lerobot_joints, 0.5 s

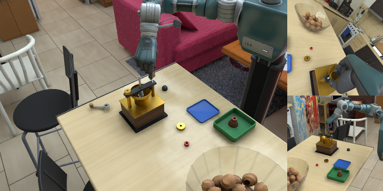R joints 85 65 -69 114 88 -70 12, 512 -175 196, -1 0 -100, 80 60 -1, 9, tips 15 30 124, 15 64 125, 6 45 63, -10 42 56, -22 42 51. Torso joints 679. Camera 1013 424 796, -45 -59 -67, -76 65 -7
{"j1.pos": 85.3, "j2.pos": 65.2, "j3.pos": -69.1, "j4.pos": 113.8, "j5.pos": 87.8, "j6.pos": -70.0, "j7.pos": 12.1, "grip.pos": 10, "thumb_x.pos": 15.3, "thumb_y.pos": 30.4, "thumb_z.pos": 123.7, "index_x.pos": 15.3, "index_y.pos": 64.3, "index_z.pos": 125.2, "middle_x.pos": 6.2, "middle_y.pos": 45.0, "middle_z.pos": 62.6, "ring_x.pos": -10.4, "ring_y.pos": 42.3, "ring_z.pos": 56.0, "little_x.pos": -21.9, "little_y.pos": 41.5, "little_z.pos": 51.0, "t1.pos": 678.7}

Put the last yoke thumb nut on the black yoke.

{"j1.pos": 84.0, "j2.pos": 65.9, "j3.pos": -69.5, "j4.pos": 114.7, "j5.pos": 86.9, "j6.pos": -68.8, "j7.pos": 12.2, "grip.pos": 0, "thumb_x.pos": 16.2, "thumb_y.pos": 39.4, "thumb_z.pos": 121.3, "index_x.pos": 16.6, "index_y.pos": 54.5, "index_z.pos": 122.6, "middle_x.pos": 6.1, "middle_y.pos": 44.8, "middle_z.pos": 63.1, "ring_x.pos": -10.6, "ring_y.pos": 42.6, "ring_z.pos": 55.7, "little_x.pos": -21.4, "little_y.pos": 41.5, "little_z.pos": 50.9, "t1.pos": 678.7}
